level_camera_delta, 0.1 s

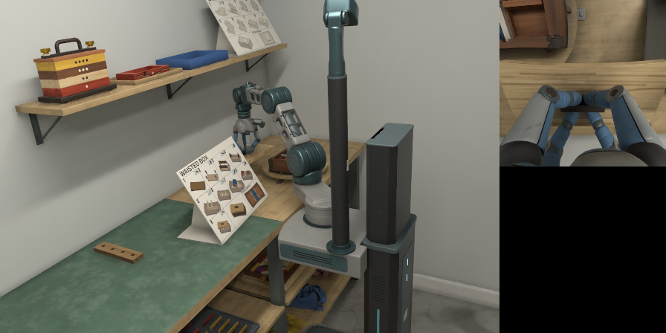R -72 673 2018, -1 100 4, -98 0 -17, 17, tips 0 -16 155, 16 0 156, 0 20 157, -21 0 156. Base. Camera 817, -3 35 94, 100 9 0

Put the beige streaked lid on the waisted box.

R559487515500501500485t500526483i461501469m498456465r543501467 B500500500
